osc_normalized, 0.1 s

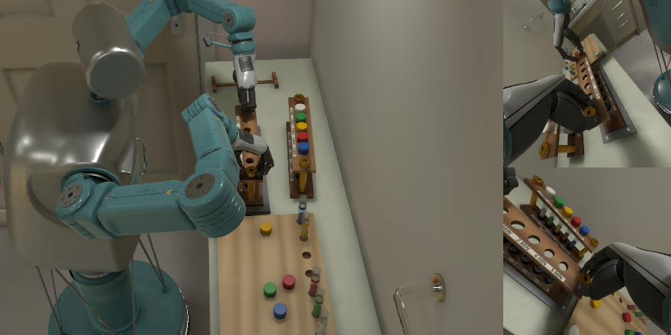R 443 -56 123, -1 1 -100, 100 4 -1, 20, tips 16 31 124, 22 65 125, 4 66 125. L 447 189 124, 0 1 -100, -20 98 1, 20, tips 17 -29 124, 22 -63 125, 5 -65 125. Base. Camera 367 -966 1066, 6 70 -72, 100 -8 0

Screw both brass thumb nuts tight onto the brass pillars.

[0.002, -0.001, -0.002, 0.000, -0.002, -0.329, 0.90, -0.003, -0.008, 0.001, 0.000, 0.009, 0.000, 0.000, 0.000, 0.000, -0.002, 0.000, 0.000, -0.006, 0.001, -0.330, 0.89, 0.000, 0.000, 0.000, 0.000, 0.000, 0.000, 0.000, 0.000, 0.000, 0.000, 0.000, 0.000]
